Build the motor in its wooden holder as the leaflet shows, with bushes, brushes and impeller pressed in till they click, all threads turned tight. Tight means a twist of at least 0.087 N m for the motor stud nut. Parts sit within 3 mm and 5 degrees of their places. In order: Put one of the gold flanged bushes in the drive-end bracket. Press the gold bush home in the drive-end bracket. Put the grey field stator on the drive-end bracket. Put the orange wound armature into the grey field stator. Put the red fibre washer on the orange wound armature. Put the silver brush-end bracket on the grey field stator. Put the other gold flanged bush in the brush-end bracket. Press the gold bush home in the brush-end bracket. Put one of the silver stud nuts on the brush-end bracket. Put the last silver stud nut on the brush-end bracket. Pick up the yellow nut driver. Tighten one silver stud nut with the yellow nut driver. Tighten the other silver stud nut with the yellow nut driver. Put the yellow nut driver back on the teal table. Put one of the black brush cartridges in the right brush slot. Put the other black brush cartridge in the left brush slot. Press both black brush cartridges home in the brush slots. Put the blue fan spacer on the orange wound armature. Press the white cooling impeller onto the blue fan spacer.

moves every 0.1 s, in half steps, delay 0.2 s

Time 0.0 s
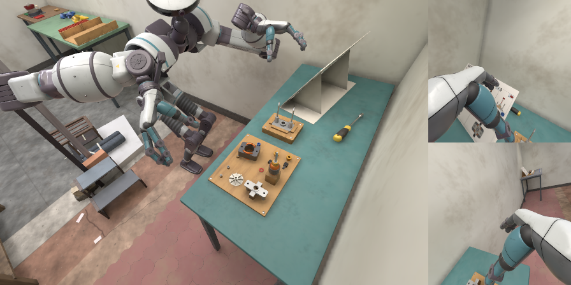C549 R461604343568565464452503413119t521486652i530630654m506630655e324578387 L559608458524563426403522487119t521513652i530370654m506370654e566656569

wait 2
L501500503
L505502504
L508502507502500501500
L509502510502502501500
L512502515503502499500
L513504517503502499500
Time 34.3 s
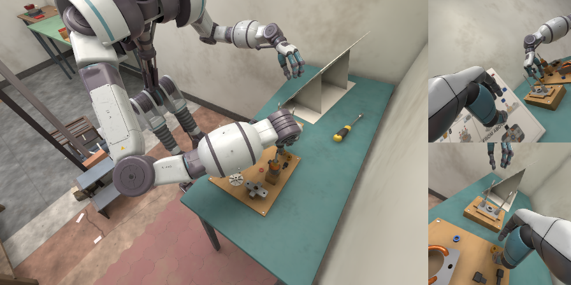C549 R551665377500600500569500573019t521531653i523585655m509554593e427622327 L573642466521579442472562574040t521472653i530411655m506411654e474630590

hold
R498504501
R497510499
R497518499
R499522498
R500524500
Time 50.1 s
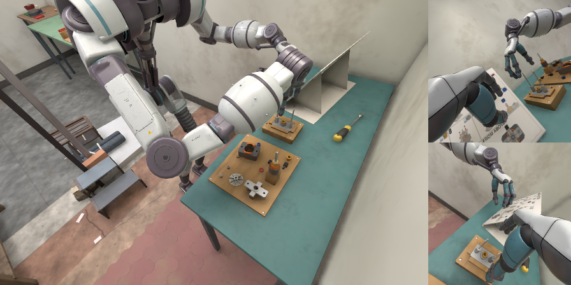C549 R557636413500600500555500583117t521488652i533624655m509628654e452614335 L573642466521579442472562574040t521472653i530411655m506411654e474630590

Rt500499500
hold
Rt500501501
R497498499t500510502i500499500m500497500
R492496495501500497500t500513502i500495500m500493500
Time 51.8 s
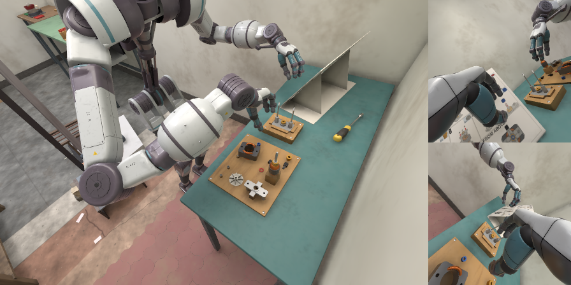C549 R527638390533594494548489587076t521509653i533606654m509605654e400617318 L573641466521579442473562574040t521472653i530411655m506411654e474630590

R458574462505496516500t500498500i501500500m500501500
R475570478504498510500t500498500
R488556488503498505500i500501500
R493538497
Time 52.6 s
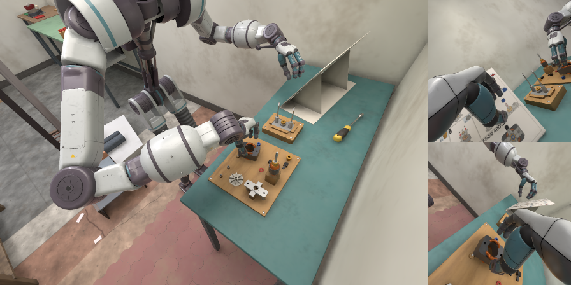C549 R514659380522597498545491589072t521512653i533604654m509604654e388618318 L573641466521579442472562574040t521472653i530411655m506411654e474630590

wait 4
R500506500
R500514500
R499522498
R499526498
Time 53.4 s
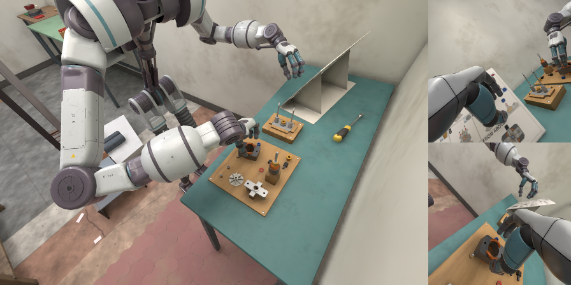C549 R514660380522597498545491589072t521512653i533604654m509604654e388618318 L573642466521579442472562574040t521472653i530411655m506411654e474630590

R501528497
R500526500
R500522500
R500520500
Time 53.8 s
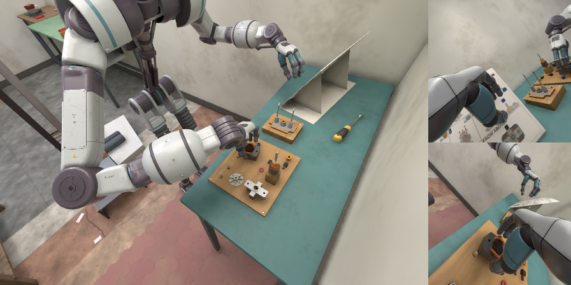C549 R514666380522598498545491589072t521512653i533604654m509604654e387620320 L573642466521579442472561574040t521472653i530411655m506411654e474630590

R500514500
R500510500
hold
hold
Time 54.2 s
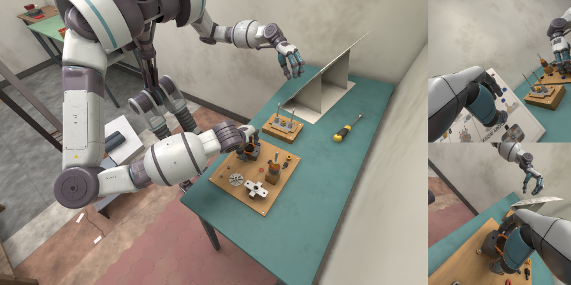C549 R514669380522597498545491589072t521512653i533604654m509604654e387621320 L573642466521579442472562574040t521472653i530411655m506411654e474630590

hold
Rt500504500i500496500m500497500
Rt500508500i500493500m500493500
Rt500511500i500490500m500490500
Rt500511500i500489500m500489500
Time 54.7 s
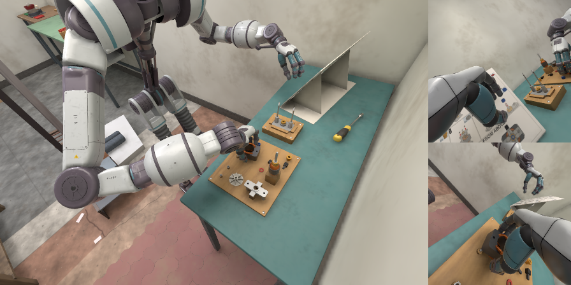C549 R514669380522597498545491589065t521515653i533600654m509601654e387621320 L573642466521579442472562574040t521472653i530411655m506411654e474630590

Rt500510500i500490500m500489500
Rt501507499i500497499m500497499
Rt502519496i499492498m500493497
Rt502529494i499488498m500489496
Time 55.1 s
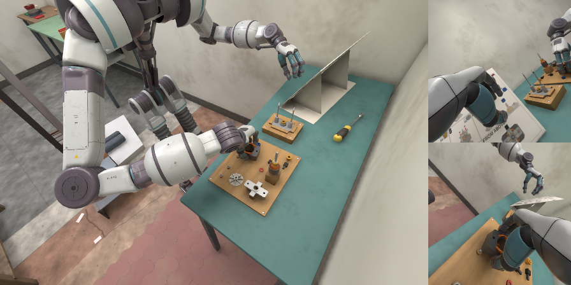C549 R515669380522597498545491589054t521520654i534594655m509595655e387621320 L573642466521579442472562574040t521472653i530411655m506411654e474630590

Rt502527494i499487498
Rt502529494i499484497m499484496
Ri498483497
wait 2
R500492500e500492493
R500482500
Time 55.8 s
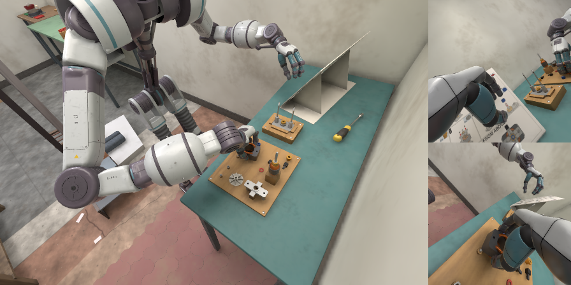C549 R515669380522598498545492589052t521522653i533594654m509595654e387621320 L573642466521579442472562574040t521472653i530411655m506411654e474630590

R503460501
R505436504498502497500
R513412513496504493500
R522408524496506490500
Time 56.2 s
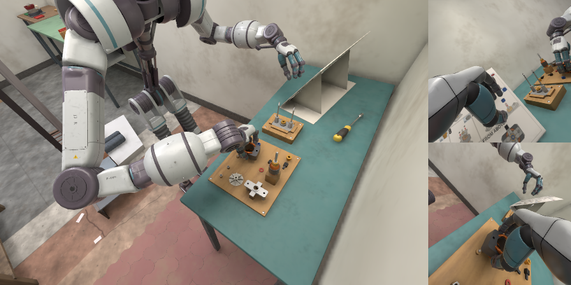C549 R515665380522597498546491589052t522521653i533594654m509594654e388619319 L574642466521579442472561574040t521472653i530411655m506411654e474630590

R536410536497506488500
R549420545499508487500
R560430552500510488500
R567436555503510489500
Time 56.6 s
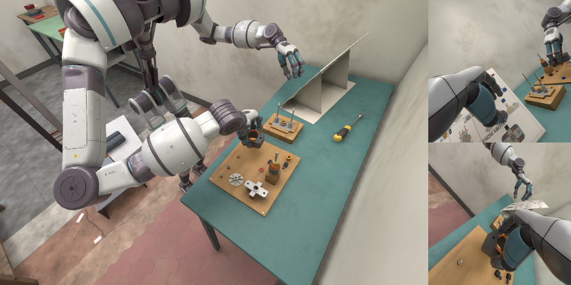C549 R522646386530595494549490586052t522521653i533593654m509594654e396618318 L573642466521579442472561574040t521472653i530411655m506411654e474630590

R572446559506508494500
R575450562506508499500
R576458563506508506500i499486498m500487497
R577464565504510510500
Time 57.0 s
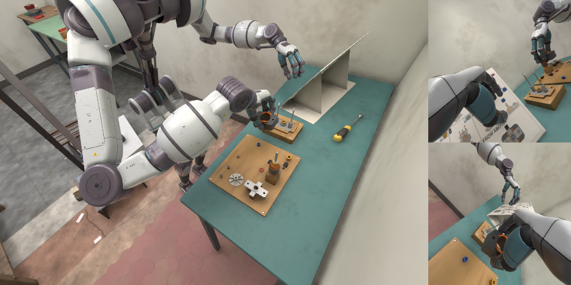C549 R535636396533594495554486583052t522521653i533593654m509594654e414621323 L573642466521579442472561574040t521472653i530411655m506411654e474630590

R574474563501508513500
R568480557500508512500
R552492543498506508500
R535504530499504506500
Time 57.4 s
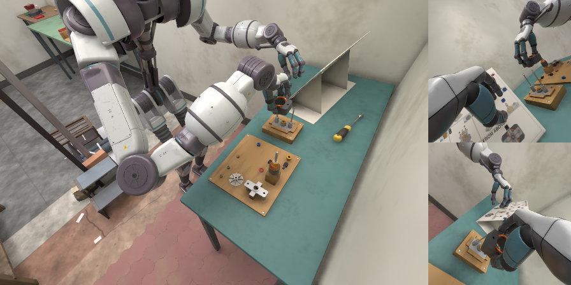C549 R550631409525597495559489580052t522522653i534594655m509594655e438620331 L574642466521579442472561574040t521472653i530411655m506411654e474630590

R518510515
R506508506
hold
hold
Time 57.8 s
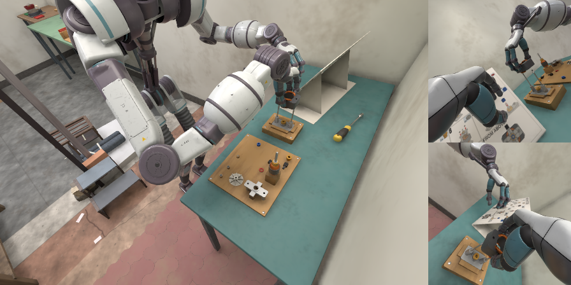C549 R557632415521598494562492578052t522522653i534594655m509594655e444621335 L574642466521579442472561574040t521472653i530411655m506411654e474630590

hold
R498496501
Rt500530493i499485497m499486496
hold
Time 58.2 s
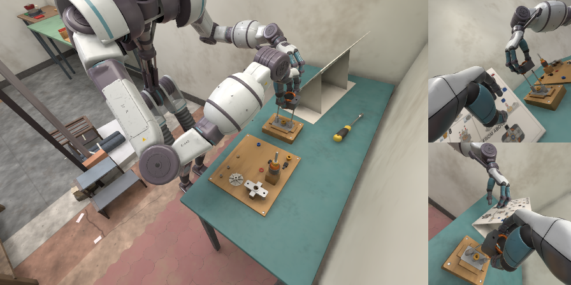C549 R557633415522597494562491578052t522522653i534594655m509594655e444621335 L574642466521579442472561574040t521472653i530411655m506411654e474630590

hold
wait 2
R498496501498500501500
R498498504
R498498504
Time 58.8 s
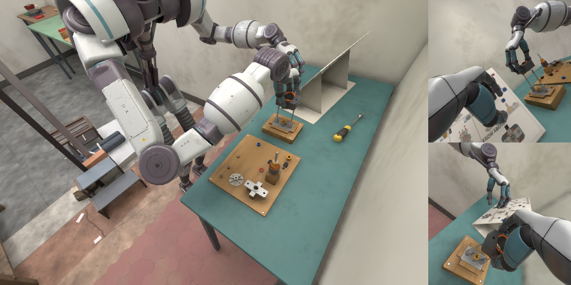C549 R557633415521597494562492578052t521522653i534594655m509594655e444621335 L574642466521579442472561574040t521472653i530411655m506411654e474630590

R498500501
R498502501
R498508501
R498510501
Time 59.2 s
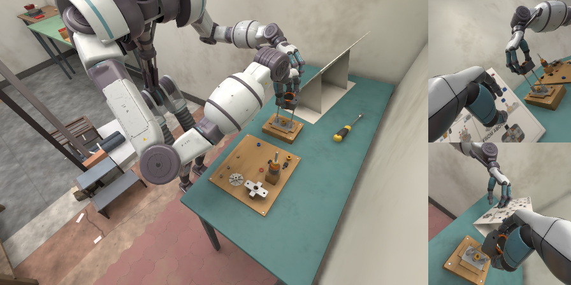C549 R556634415521598493562492578052t521522653i534594655m509594655e444621335 L574642466521579442472561574040t521472653i530411655m506411654e474630590

R499508498
R499504498
R498502501
hold
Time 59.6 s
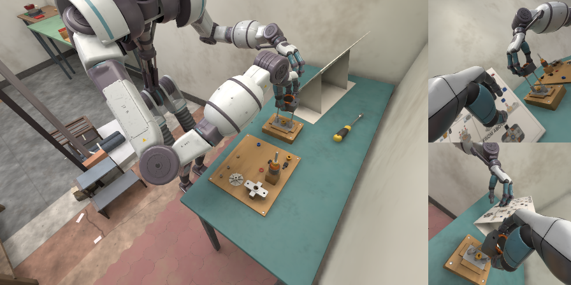C549 R557637415521598493562492578052t521522653i534594655m509594655e443622336 L574642466521579442472561574040t521472653i530411655m506411654e474630590

hold
hold
hold
hold
R500500500
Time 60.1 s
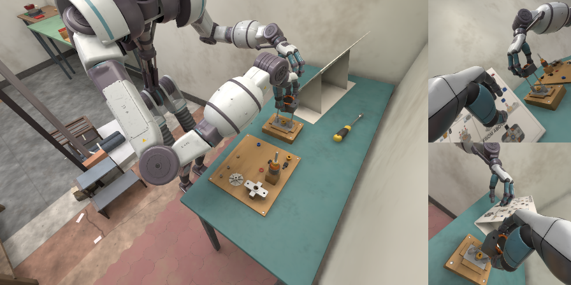C549 R556637415521598493562492578052t521522653i534594655m509594655e443623336 L574642466521579442472561574040t521472653i530411655m506411654e474630590

R498508501
R497520499
R497528499
R498536501
R498540501
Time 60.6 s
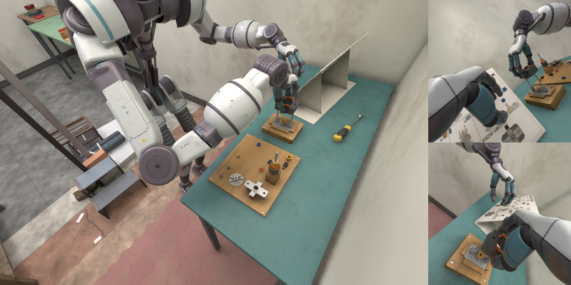C549 R556641415521598493562492578052t521522653i534594655m509594655e441624336 L574642466521579442472561574040t521472653i530411655m506411654e474630590

R498540501
R498536501
R498530501
R498522501
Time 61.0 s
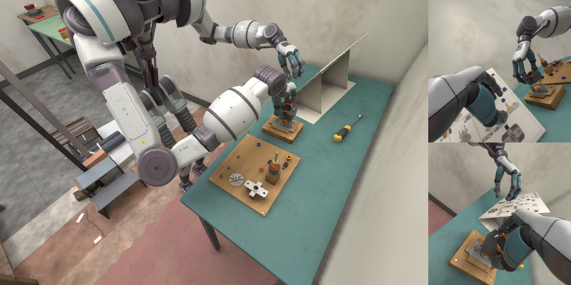C549 R556651415521598493562492578052t521522653i534594655m509594655e438628338 L574642466521579442472561574040t521472653i530411655m506411654e474630590

R498512501t502530493
R498504501
hold
hold
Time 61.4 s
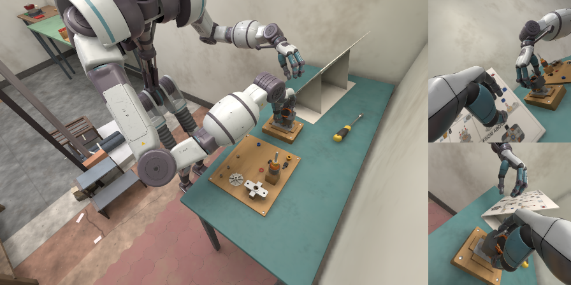C549 R557655415521598493562492578052t521522653i534594655m509594655e437630339 L574642466521579442472561574040t521472653i530411655m506411654e474630590

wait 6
R498498501t501515498i499492499m500493498
Rt501500500i500499500m500499500
Rt500499500i500501500m500501500
hold
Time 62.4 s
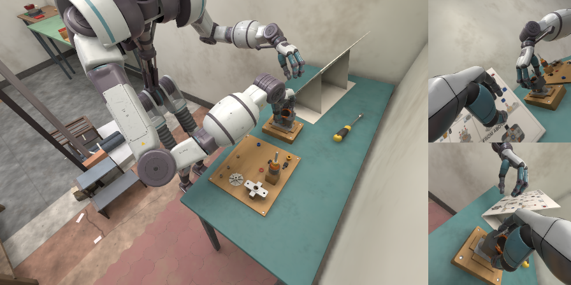C549 R557655415521597493562492578054t521520653i534594655m509595655e437630339 L574642466521579442472561574040t521472653i530411655m506411654e474630590

Rt499500500i500501500m500501500
Ri500501500m500501500
Rt500496500i500505500m500505500
Rt500492500i500509500m500508500
Rt501492500m500508500
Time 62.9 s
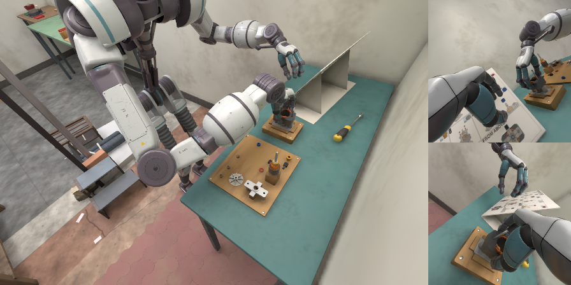C549 R556655415521597493562492578061t521517653i534598655m509599655e437630339 L573642466521579442472561574040t521472653i530411655m506411654e474630590

hold
Rt500499500m500501500
hold
R500494500
R500484500
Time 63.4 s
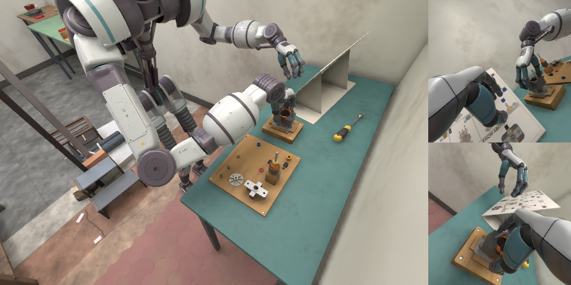C549 R556655415521597493562492578073t521511653i534605655m509605655e437630339 L573642466521579442472561574040t521472653i530411655m506411654e474630590

R500466500
R500444500
R500422496t500503500i500497500m500496500
R498406489t500507500i500493500m500493500e525456475
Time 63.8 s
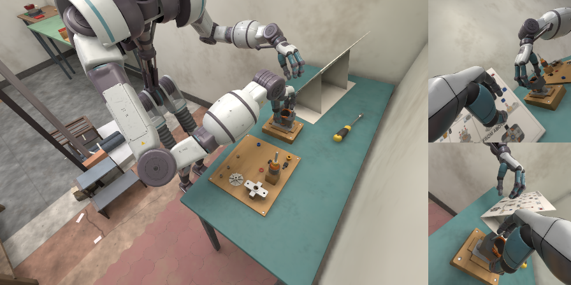C549 R556647415521597493562492578073t521511654i534605655m509605655e439628338 L573642466521579442472562574040t521472653i530411655m506411654e474630590

R492410475501500497500t500510500i500490500m500490500
R483422449502498492500t500511500i500489500m500489500
R471444426503498486500t500510500i500489500m500489500
R464460407501500483500t500509500i500494500m500494500
